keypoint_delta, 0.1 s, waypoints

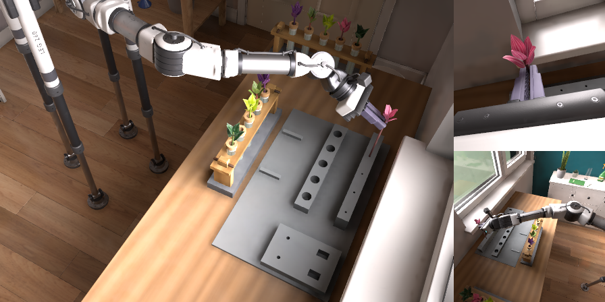R 410 898 769, 76 50 -41, -47 0 -88, 5. Base. Camera 1880, 1 80 60, 100 -1 0

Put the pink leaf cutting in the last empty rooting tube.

R500485500502500504498500496 B500501500
